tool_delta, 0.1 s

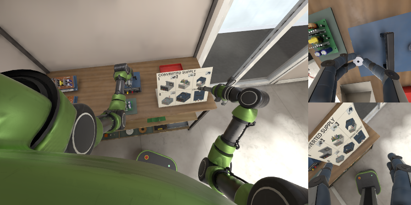R 314 585 344, 9 91 42, 86 14 -49, 126, tips 0 -75 146, 12 74 147, -12 74 147. L -193 837 602, -1 100 -6, 21 7 98, 13, tips 0 15 144, 12 -16 146, -12 -15 145. Base. Camera 1824, 0 89 46, 100 0 0

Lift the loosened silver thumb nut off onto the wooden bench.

R500500500i500500500m500500500 L494497470500500502487t500483492i500515493m500512495 B500500500
